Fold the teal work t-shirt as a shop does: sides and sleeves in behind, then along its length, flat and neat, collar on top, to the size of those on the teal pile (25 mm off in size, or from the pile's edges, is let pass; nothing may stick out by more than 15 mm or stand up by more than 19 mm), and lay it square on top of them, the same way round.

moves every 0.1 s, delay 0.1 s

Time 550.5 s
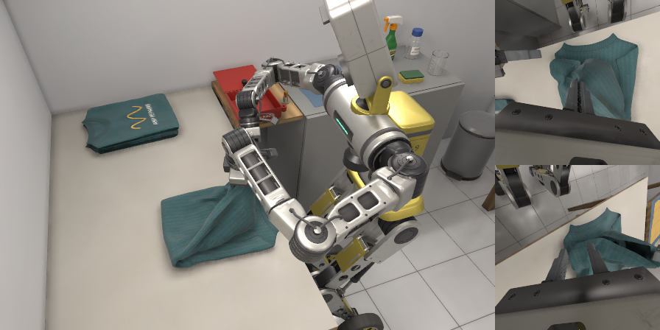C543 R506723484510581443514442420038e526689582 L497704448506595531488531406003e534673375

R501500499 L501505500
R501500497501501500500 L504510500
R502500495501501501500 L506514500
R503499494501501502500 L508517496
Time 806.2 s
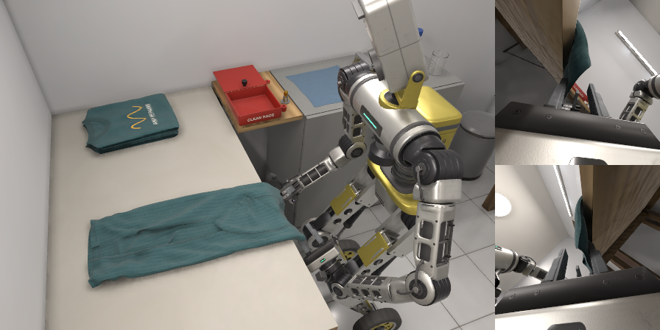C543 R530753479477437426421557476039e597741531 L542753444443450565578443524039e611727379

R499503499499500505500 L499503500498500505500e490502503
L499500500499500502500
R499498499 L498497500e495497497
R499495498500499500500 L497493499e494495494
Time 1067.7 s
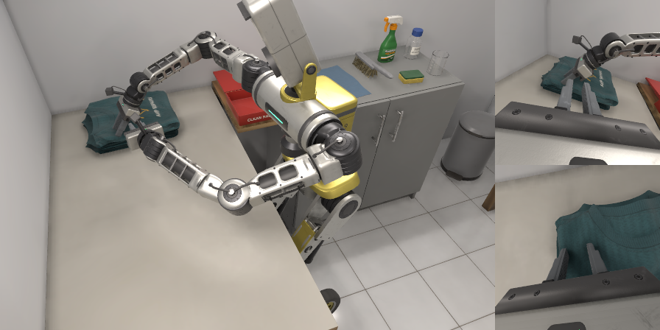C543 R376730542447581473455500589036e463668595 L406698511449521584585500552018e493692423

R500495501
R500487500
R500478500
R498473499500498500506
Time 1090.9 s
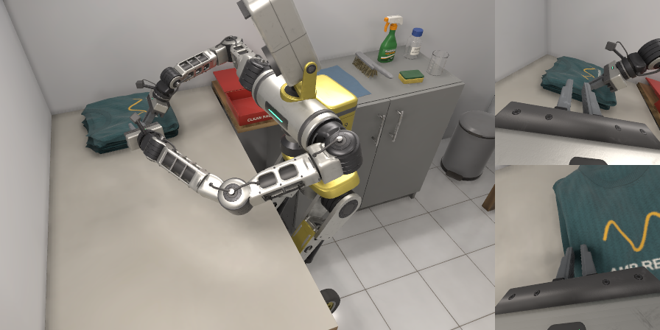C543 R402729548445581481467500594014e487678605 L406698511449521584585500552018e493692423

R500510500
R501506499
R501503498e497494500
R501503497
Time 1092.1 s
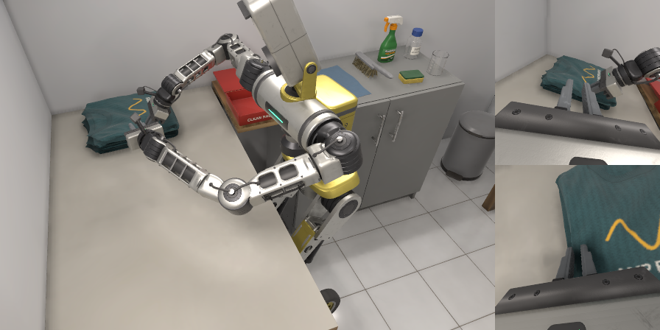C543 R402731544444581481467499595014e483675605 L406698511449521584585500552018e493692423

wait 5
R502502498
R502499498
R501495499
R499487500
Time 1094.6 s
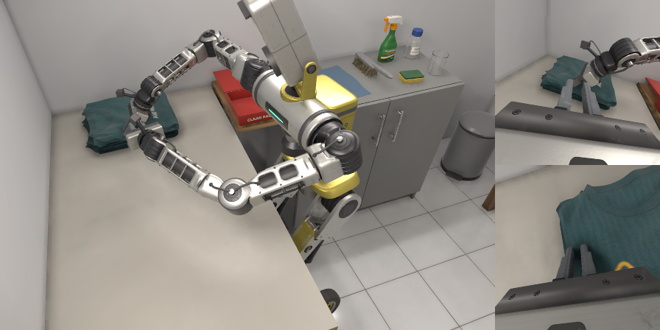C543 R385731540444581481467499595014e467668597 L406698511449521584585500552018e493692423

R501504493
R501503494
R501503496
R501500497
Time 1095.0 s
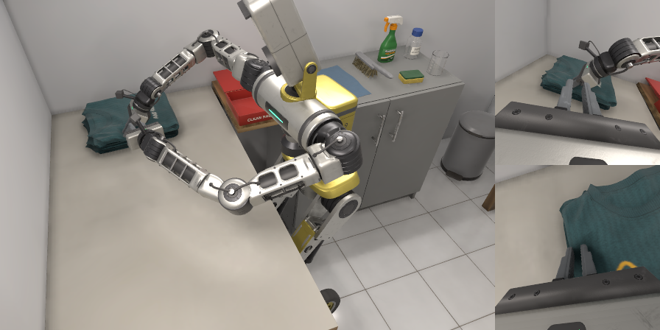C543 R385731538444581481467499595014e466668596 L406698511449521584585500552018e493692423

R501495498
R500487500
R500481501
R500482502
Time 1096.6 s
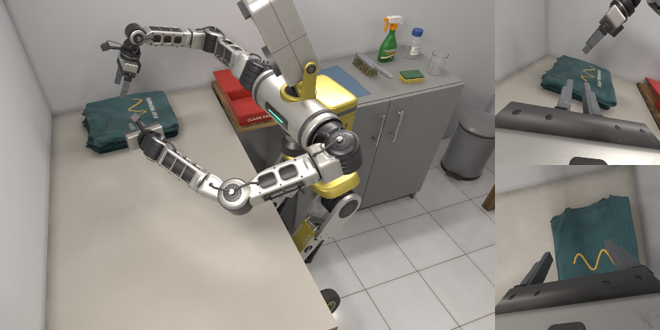C543 R382695561459590482460500592100e468666598 L406698511449521584585500552018e493692423

hold
hold
hold
R482499494
R465498488500498499500
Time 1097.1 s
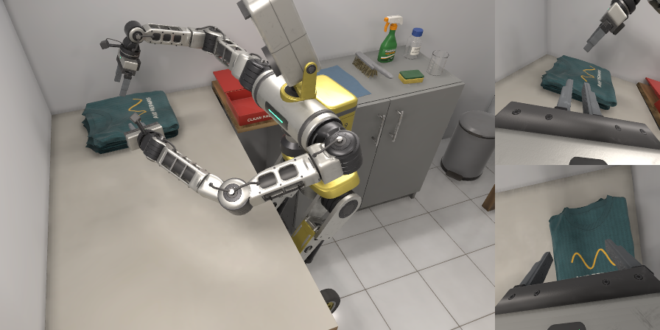C543 R381694562459590482460500592100e466665597 L406698511449521584585500552018e493692423

R458498484501497499500e466478471
R462497486e470480471
R477496491500499501500
R492500497
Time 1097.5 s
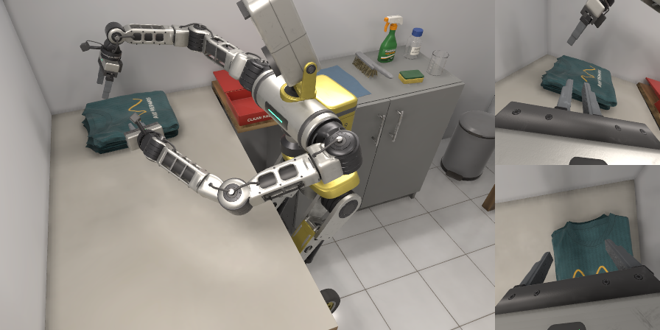C543 R365693555461590482458500591100e454657586 L406698511449521584585500552018e493692423

hold
hold
hold
R497501505499500502496
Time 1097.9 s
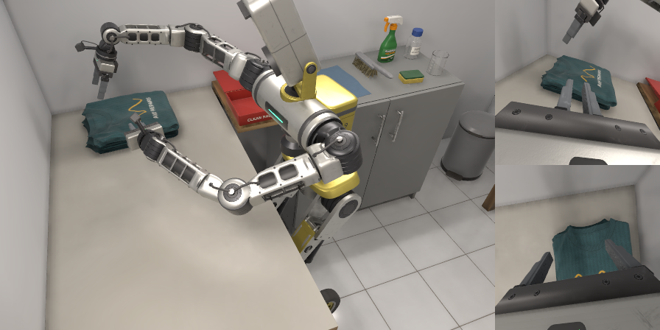C543 R364693555461590481457500590100e454657585 L406698511449521584585500552018e493692423

R492504511498501504483
R485509520497501506500
R479513527496501508467
R475519532496502509500
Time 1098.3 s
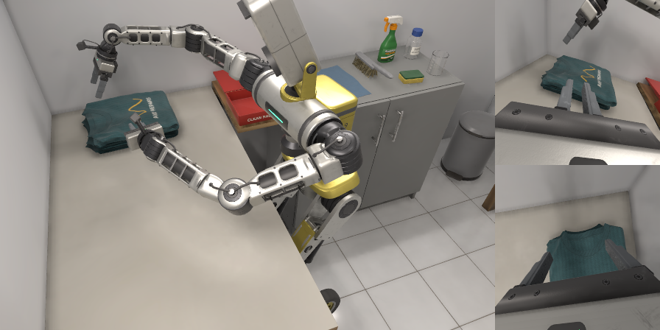C543 R358697563453585478458500591079e454660587 L406698511449521584585500552018e493692423

R473524532496502510474
R473529528496501510500
R475533525496501510490
R478535519496502509500
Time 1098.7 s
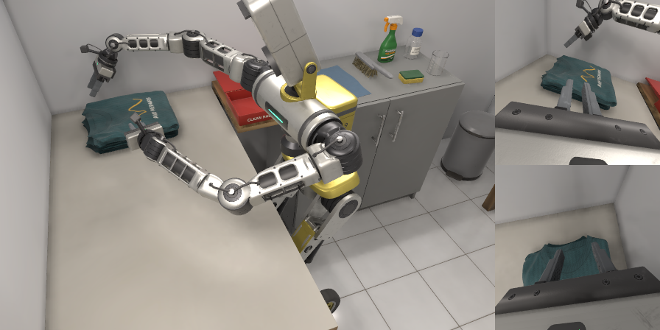C543 R347709576441576474460500592043e451665584 L406698511449521584585500552018e493692423

R483534514497502507497
R488526507499501504500
R493518503500501502500
R497519501
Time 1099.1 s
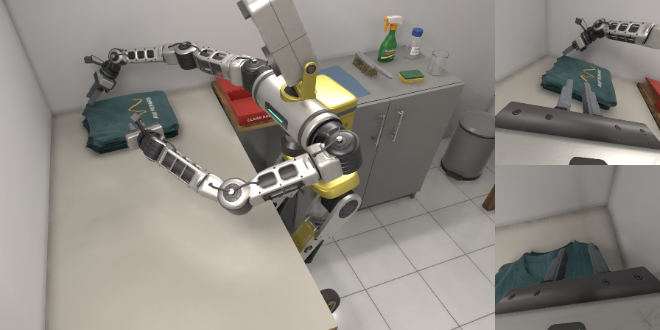C543 R341721580435571473462500593040e446671577 L406698511449521584585500552018e493692423

R500525501
R500524500
R500518500
R500510499
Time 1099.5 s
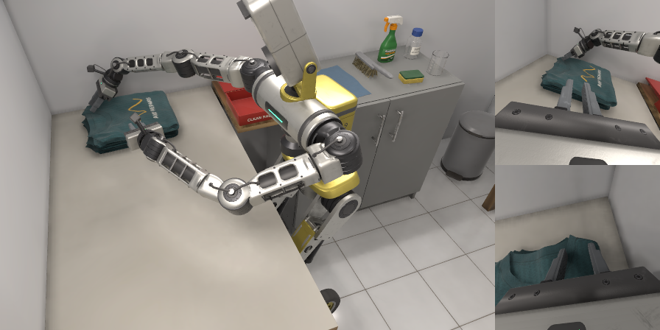C543 R341730581435571474462500593040e444677573 L406698511449521584585500552018e493692423

R500502499
R500492499500499500500
R502482500
R512474505501500498500
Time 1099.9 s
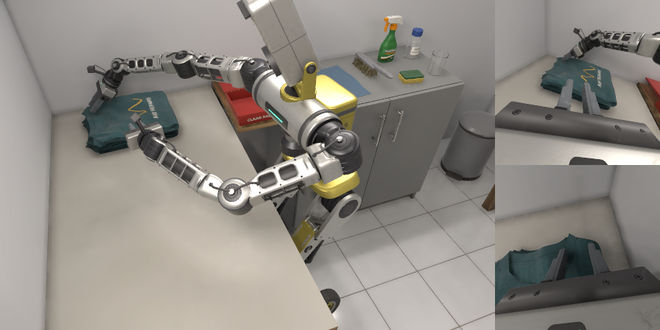C543 R341727580435571473462500592040e445675575 L406698511449521584585500552018e493692423

R524474510502500495500
R536486514502500493500
R542502516503500492500
R531515512502500494500
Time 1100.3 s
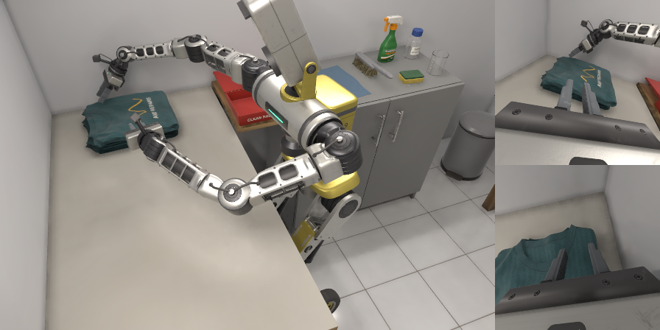C543 R356721586441577476462500593040e459668591 L406698511449521584586500552018e493692423

R512523504
R501524499
R499519499
R500510500
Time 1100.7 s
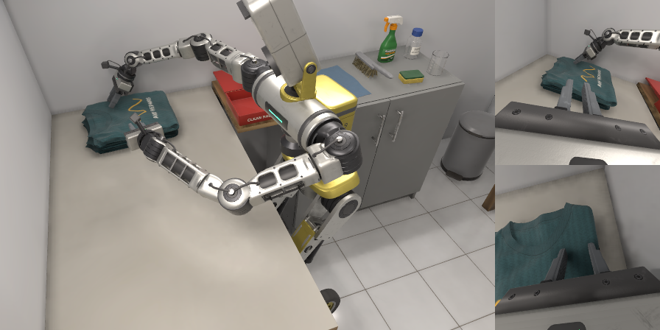C543 R359730587443579477462500593040e459669592 L406698511449521584585500552018e493692423

hold
R500494500
R501485500
R510476503501500498500
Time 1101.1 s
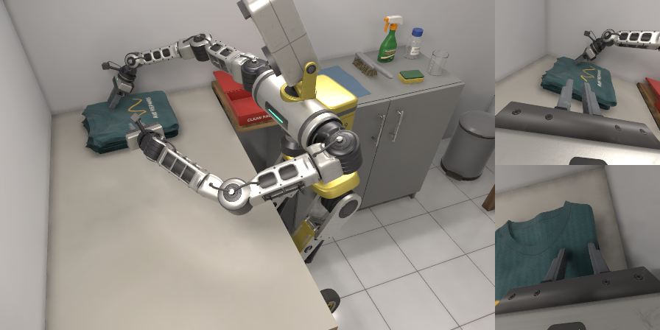C543 R359728587443579476462500592040e460669592 L406698511449521584585500552018e493692423

R523473509502499495500
R534484514503499492500
R540500515504499491500
R529514510503499494500
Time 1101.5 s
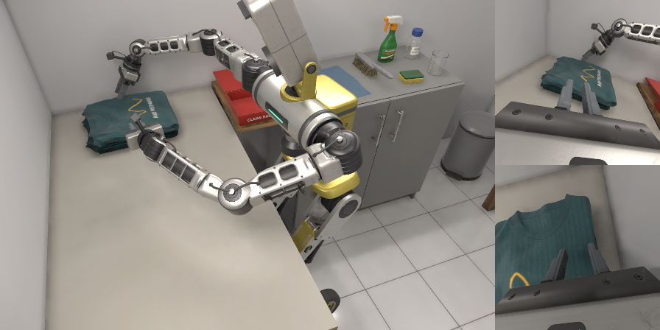C543 R372721592452585480461500592040e471667600 L406698511449521584585500552018e493692423

R512523504
R501524500
R499519500500500499500
R500511500
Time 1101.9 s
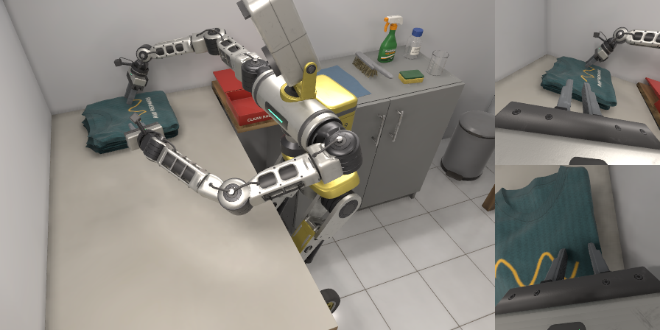C543 R375730593454587480461500592040e471668600 L406698511449521584585500552018e493692423

hold
R501495501
R500485501
R500474500e505502501
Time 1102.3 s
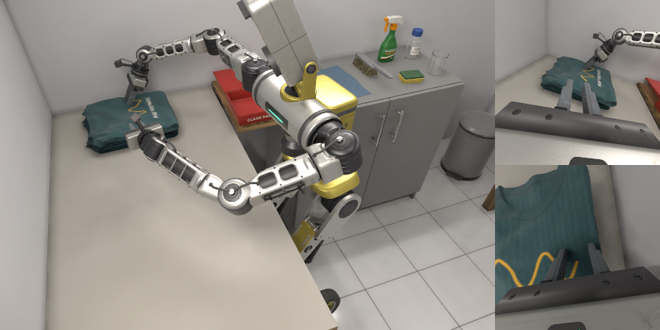C543 R375728593454587480461500592040e471668600 L406698511449521584585500552018e493692423

R500467500e504502502
R500476500e502500500
Re501499499
hold
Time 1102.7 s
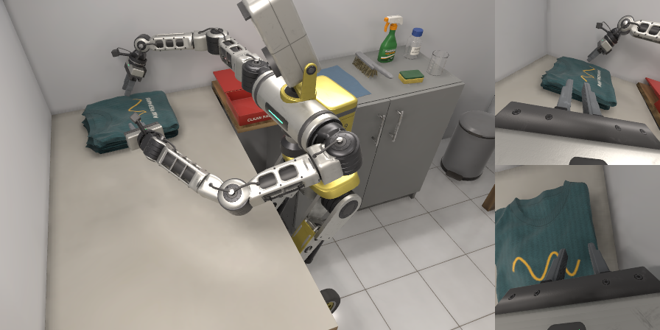C543 R375718593454587480461500592040e473668601 L406698511449521584585500552018e493692423

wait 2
R500500500
R501499499
R503498496
R508498490500500499503
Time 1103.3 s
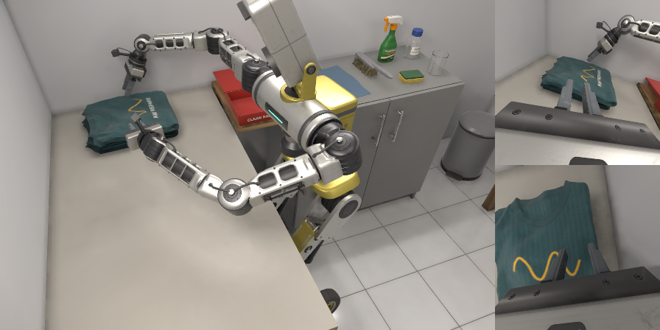C543 R376718592454587480461500592040e473668601 L406698511449521584585500552018e493692423

R514497483501500498500
R520495477501500498504
R525495471501500498500
R527497467501500497500
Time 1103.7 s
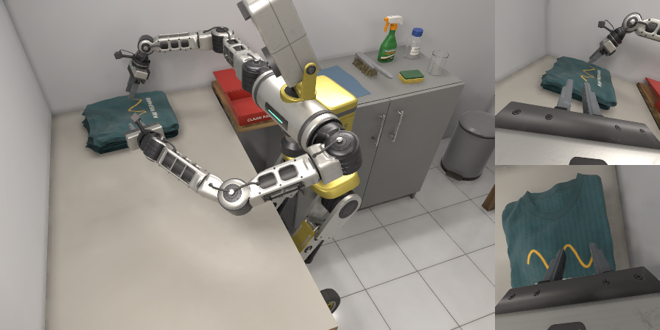C543 R384716582457588482461500592045e479668604 L406698511449521584585500552018e493693423

R528499466501500496500
R528502466501500496504
R528506467502499496500e506501503
R526508469502499496500e504502502
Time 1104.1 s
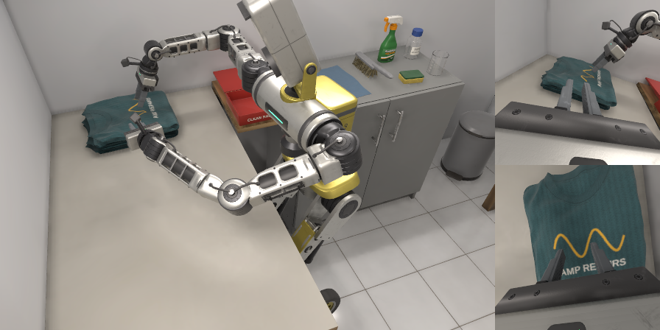C543 R397717567462591484461499592049e484667605 L406698511449521584585500552018e493693423

R522511473501500497500e501501501
R518512479500500497500
R512509487500500498500
R506510493
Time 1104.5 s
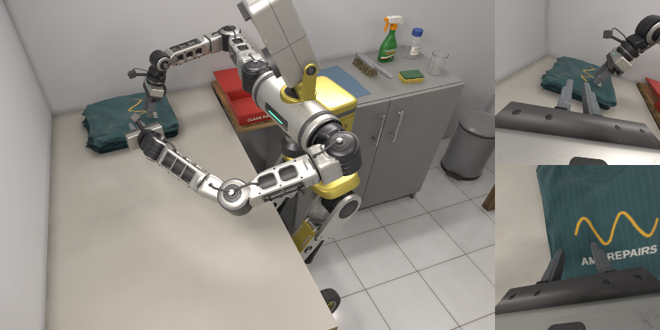C543 R404721558465592485461500592049e484667605 L406698511449521584585500552018e493693423

R502518497
R500523499
R500521500
R500515500
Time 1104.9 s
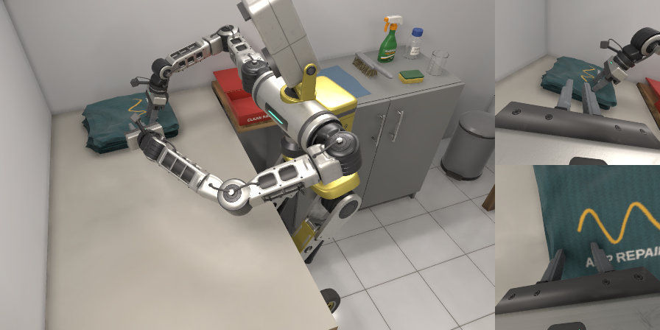C543 R405730557465593485461500592049e483667605 L406698511449521584585500552018e493693423

hold
R500499501500500499500
R500490501
R495480498500500500500
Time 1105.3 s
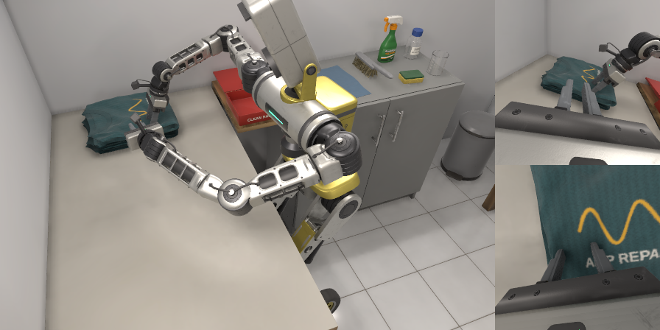C543 R405729557466593485461500592049e483667605 L406698511449521584585500552018e493693423

R483473493499500502500
R470477489499500503500
R460492486498500504500
R462507487498500504500
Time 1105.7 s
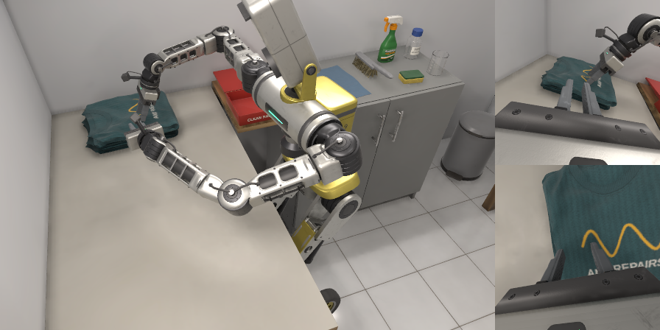C543 R393721553462591483461500592049e474667601 L406698511449521584585500552018e493693423

R480519493
R495524498
R500521500500500501500
R500516501
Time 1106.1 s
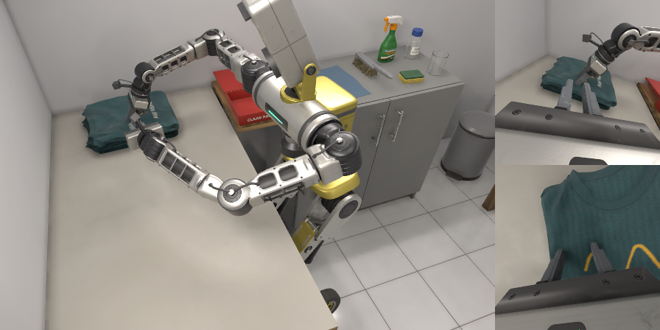C543 R388730551460590483460500592049e470668599 L406698511449521584585500552018e493693423

R500508501
R501501501
R501492501
R496482498500500500490
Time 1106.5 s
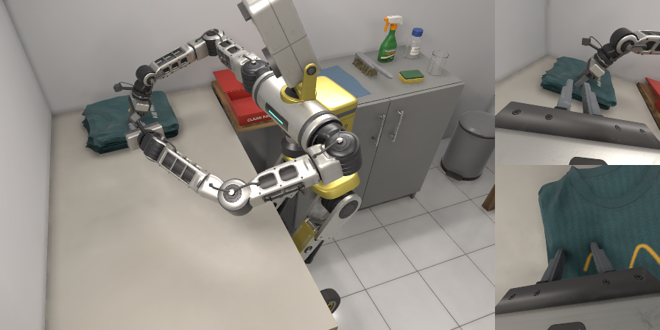C543 R388729551460590483460500592049e470668599 L406698511449521584585500552018e493693423

R486474489499500502490
R475477481498500503495
R467491475498500504500e473499482
R469506476498500504500e473499480
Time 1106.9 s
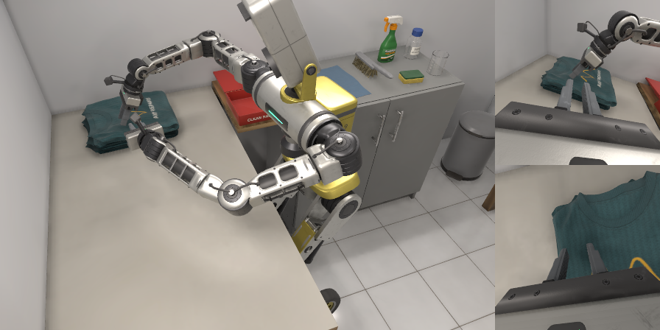C543 R378721544456588481460500592034e462668594 L406698511449521584585500552018e493692423

R483519487e485502488
R495524497e495504496
R500522501e498503499
R500515500
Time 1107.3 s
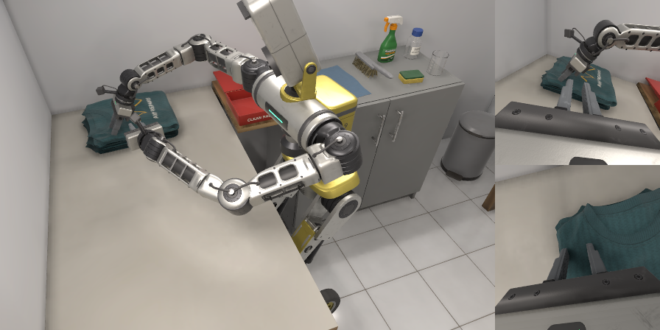C543 R373730541454587480460500592034e458669590 L406698511449521584585500552018e493692423

R500508500
R501501501
R501491500
R500480500
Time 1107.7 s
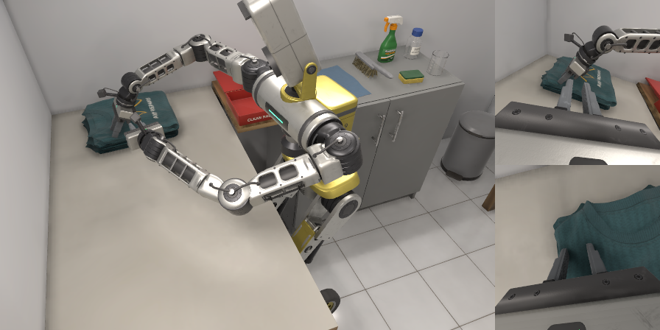C543 R373729541454587480460500592034e458669590 L406698511449521584585500552018e493692423

R500469500
R500470500
R500484500
R500496500
